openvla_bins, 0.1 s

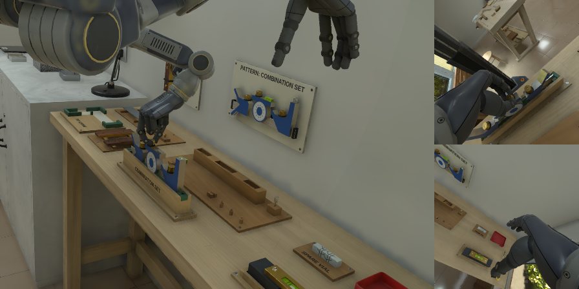R 139 -133 675, -12 93 34, 82 -10 56, 96, tips 15 -12 123, 21 106 124, 4 106 125, -13 107 122, -28 104 102. L -173 -13 1157, -12 93 34, 90 -4 43, 6, tips 23 -37 124, 23 -60 126, 5 -54 124, -10 -42 56, -22 -42 51. Base. Camera 534, 12 -93 -34

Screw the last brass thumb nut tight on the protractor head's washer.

128 128 128 128 128 128 255 128 128 128 128 128 128 128 128 128 128 128 128 128 128 128 128 128 128 129 125 126 22 128 129 128 129 126 128 128 126 129 128 128 128 128 128 128 128 128 128
